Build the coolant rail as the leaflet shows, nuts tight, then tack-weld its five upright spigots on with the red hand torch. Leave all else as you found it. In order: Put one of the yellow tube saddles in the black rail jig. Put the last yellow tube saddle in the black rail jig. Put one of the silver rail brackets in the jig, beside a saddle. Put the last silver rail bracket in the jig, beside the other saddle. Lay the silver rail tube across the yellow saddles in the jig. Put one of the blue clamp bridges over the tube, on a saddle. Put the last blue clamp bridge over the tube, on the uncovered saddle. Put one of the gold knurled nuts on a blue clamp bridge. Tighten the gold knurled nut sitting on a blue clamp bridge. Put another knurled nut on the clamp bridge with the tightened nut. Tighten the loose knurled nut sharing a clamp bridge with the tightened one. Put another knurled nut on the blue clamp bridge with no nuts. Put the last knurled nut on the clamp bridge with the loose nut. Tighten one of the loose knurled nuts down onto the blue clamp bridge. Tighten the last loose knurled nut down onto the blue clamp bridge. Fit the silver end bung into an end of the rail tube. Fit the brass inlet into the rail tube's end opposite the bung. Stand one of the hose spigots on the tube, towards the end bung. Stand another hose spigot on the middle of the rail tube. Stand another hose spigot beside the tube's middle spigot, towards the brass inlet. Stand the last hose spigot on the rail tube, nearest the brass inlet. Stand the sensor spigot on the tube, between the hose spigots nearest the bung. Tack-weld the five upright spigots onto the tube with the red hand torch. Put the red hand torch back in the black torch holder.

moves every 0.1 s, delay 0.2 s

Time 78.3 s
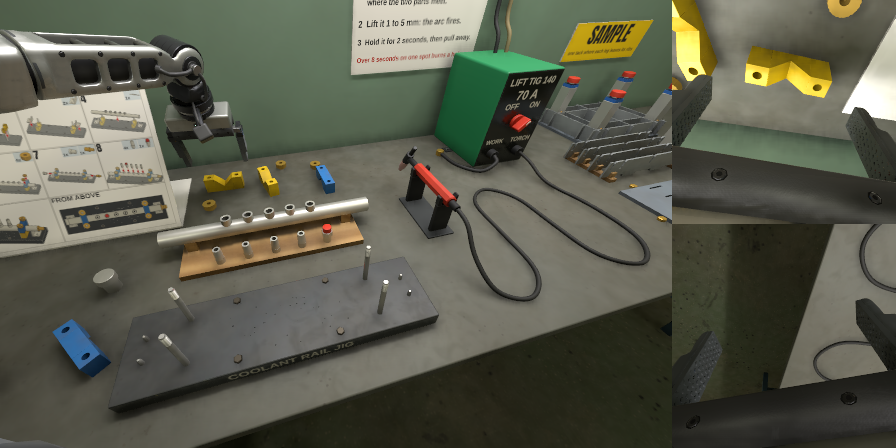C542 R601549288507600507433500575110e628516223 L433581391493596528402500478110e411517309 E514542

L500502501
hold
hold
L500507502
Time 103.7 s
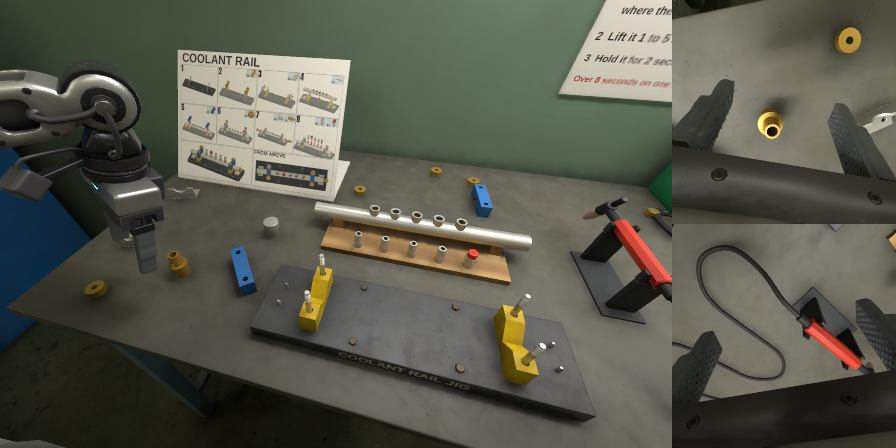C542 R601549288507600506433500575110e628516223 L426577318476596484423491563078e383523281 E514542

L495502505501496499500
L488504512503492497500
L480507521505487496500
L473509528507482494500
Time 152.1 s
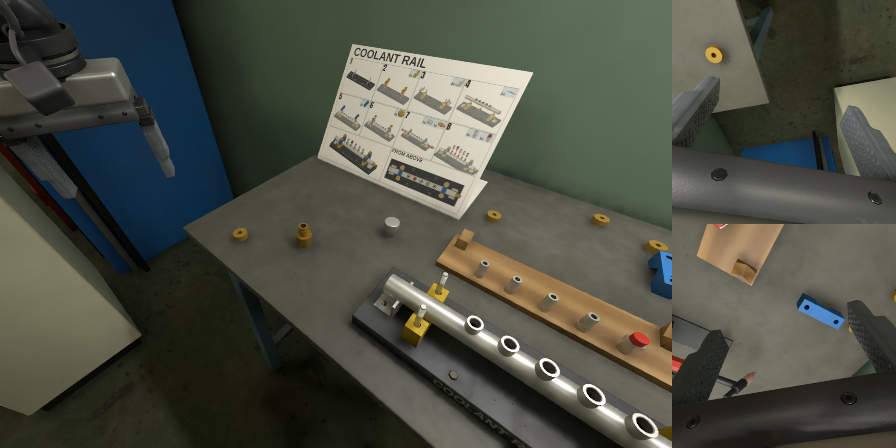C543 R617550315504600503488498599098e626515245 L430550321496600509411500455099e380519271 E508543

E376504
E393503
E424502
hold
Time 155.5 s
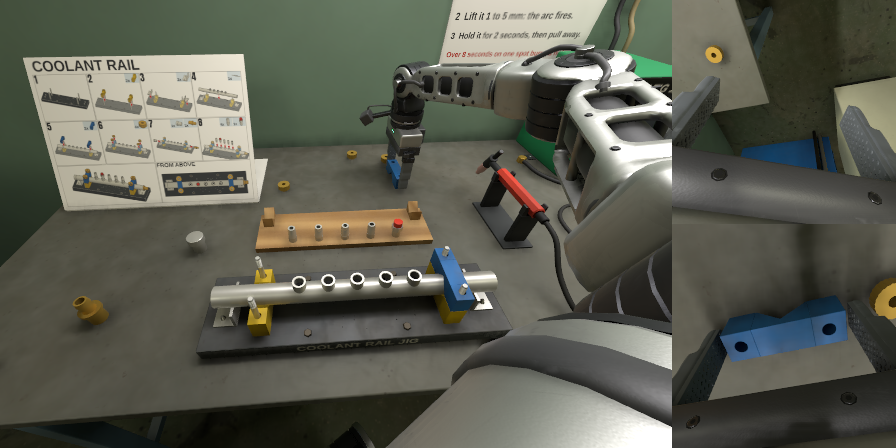C544 R538598397500600500488500599098e570529334 L387549251491600504463500407099e383519181 E466544

hold
R500500500500500500460
R500500500500500500460
R500500500500500500460
R500500500500500500490
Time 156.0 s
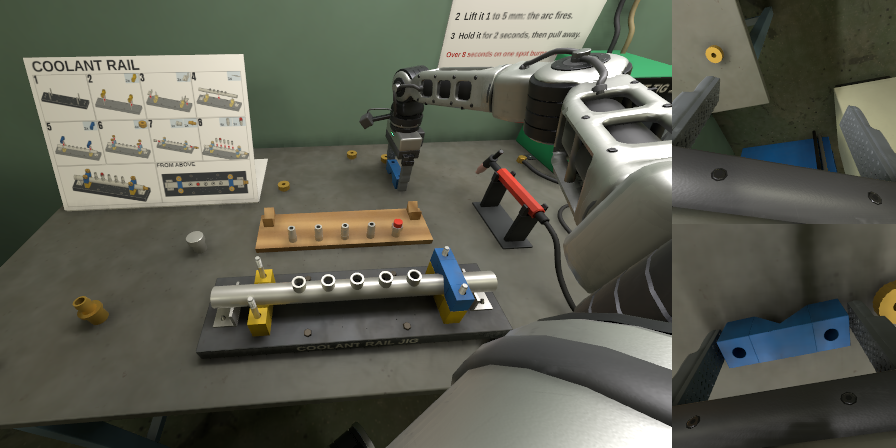C544 R538600398500600500488500599090e569530334 L387549251491600504463500407099e383519181 E466544

R500500500500500500490
R500500500500500500490
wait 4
R500491500
R498482497
R490477486
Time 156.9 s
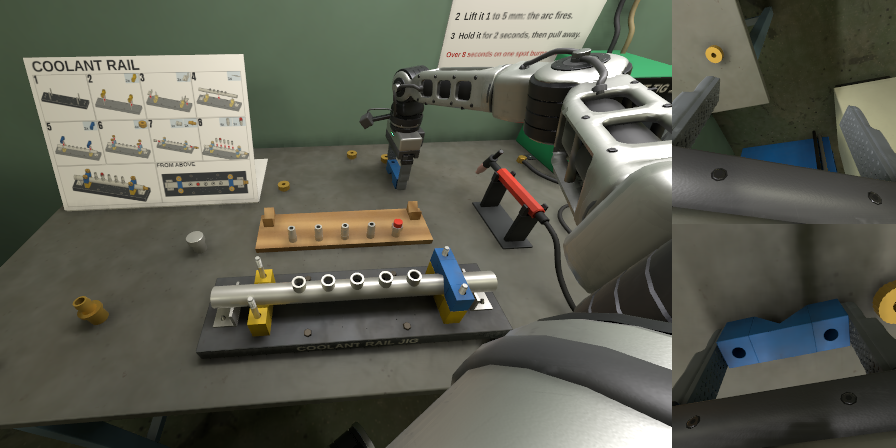C544 R538599397500600500488500599088e569530334 L387549251491600504463500407099e383519181 E466544

R482478472
R474481461
R469484454499501500500
R468486451
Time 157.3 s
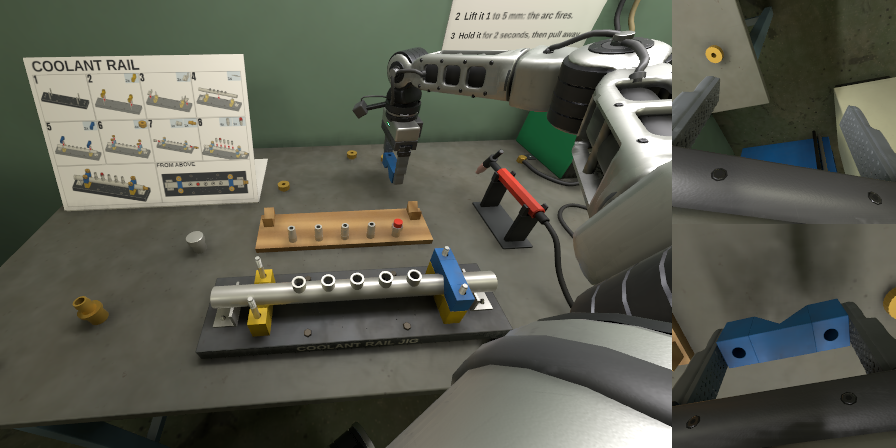C544 R534591391500600501488499599088e574526332 L387549251491600504463500407099e383519181 E466544

R468487450e506492496
R467486451499501501500e499489499
R467486451
R467487451499501500500
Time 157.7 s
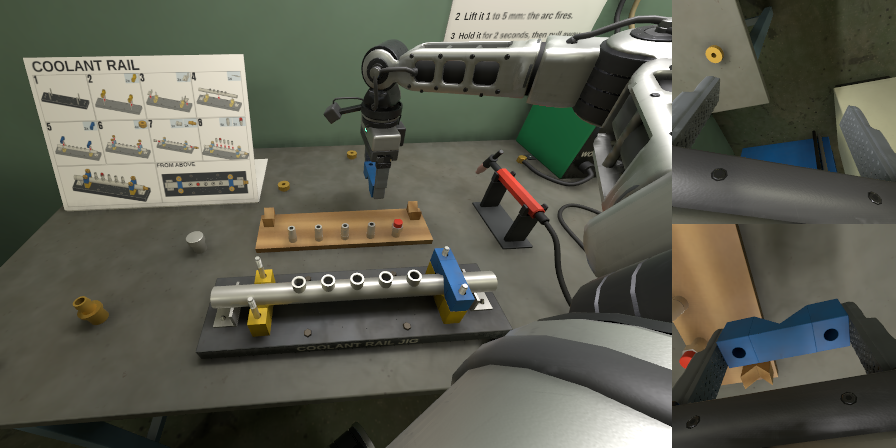C544 R518584367500600501489499599088e579523329 L387549251491600504463500407099e383519181 E466544

R467487451
R467486451
R467486451499501500500
R468487451e471485507
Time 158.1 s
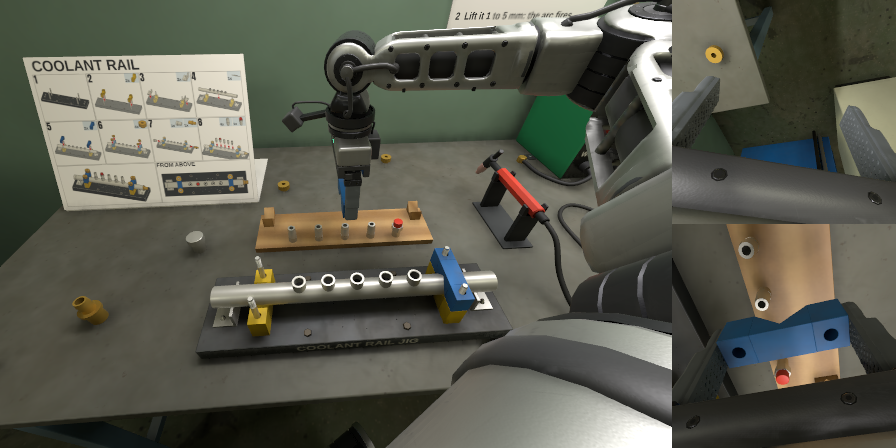C544 R504578346500600501490499599088e575519331 L387549251491600504463500407099e383519181 E466544

R468486451e467481505
R467486451500501500500
R468487452
R471488456
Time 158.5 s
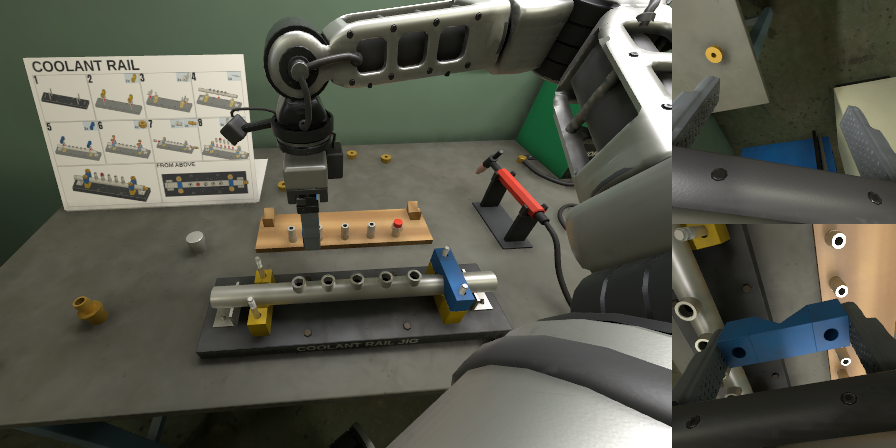C544 R492572326500600500491500600088e563512333 L387549251491599504463500407099e383519181 E466544

R475491462499501501500
R483500475
R491508488
R497508496
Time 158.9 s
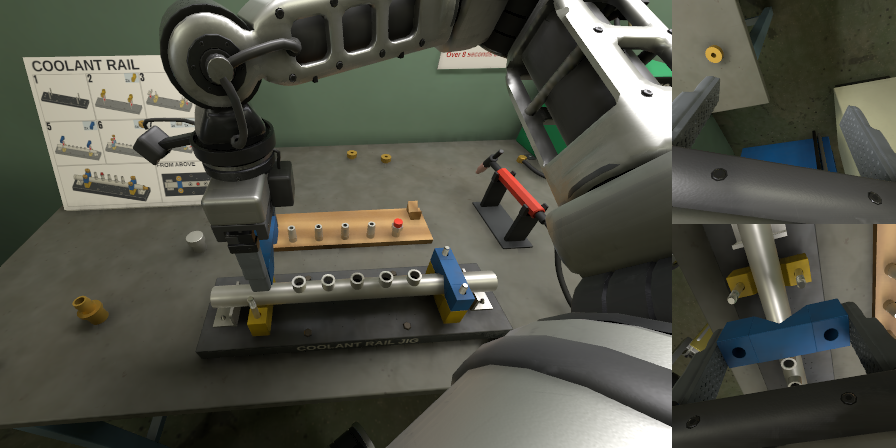C544 R478567306500600500493500600088e545506334 L387549251491600504463500407099e383519181 E466544

hold
hold
hold
R499500501
R497502500
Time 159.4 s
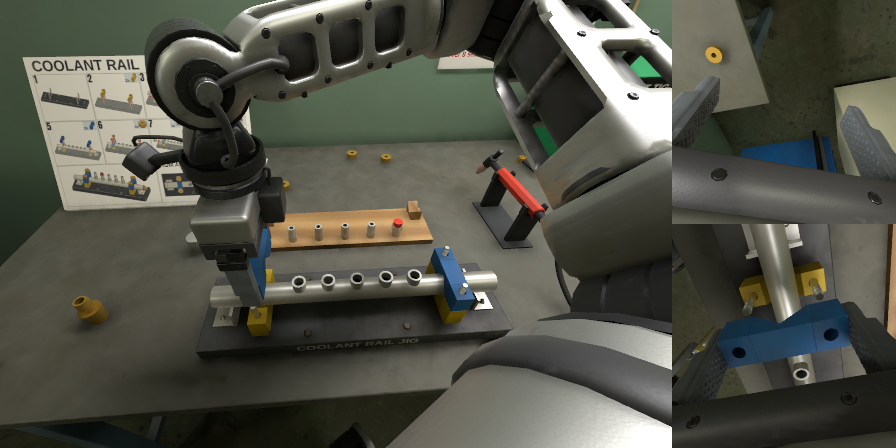C544 R477570304500600500493500600088e542506334 L387549251491600504463500407099e383519181 E466544

R496504500
R496504500
R497504500
R497504500
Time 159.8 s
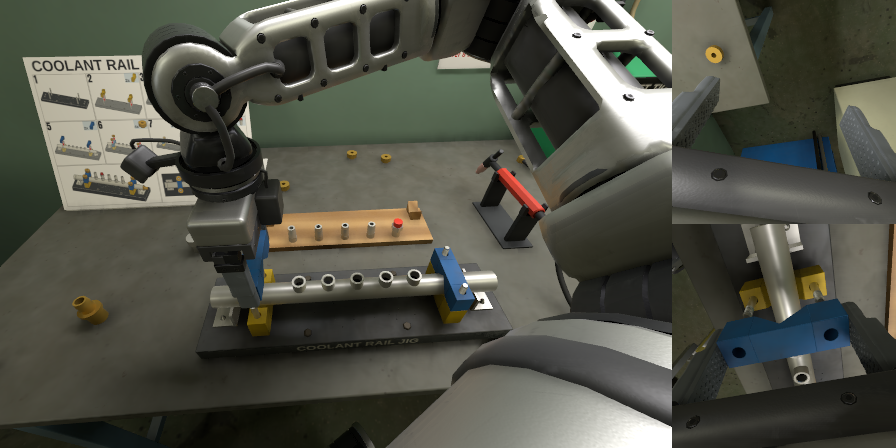C544 R476571304500600500493500600088e541507334 L387549251491600504463500407099e383519181 E466544

R497504500
R498504500
R500504500
R500504500
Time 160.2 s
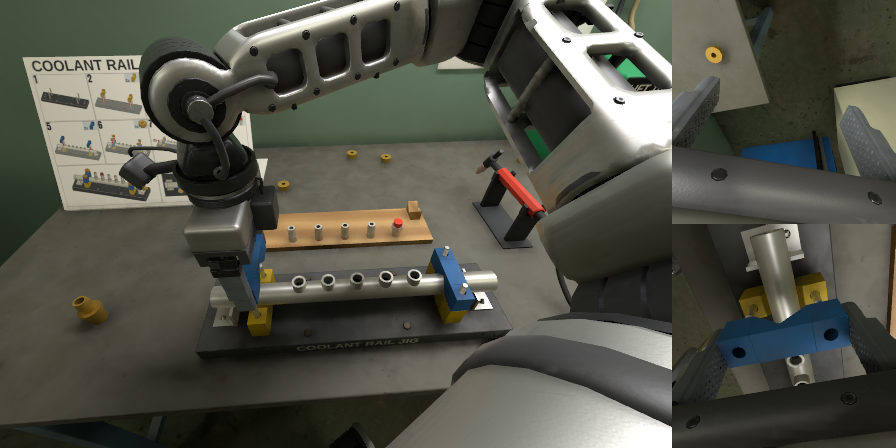C544 R474573304500600500493500600088e539508334 L387549251491600504463500407099e383519181 E466544

R500504500
R500504500
R500503500e499498499
hold
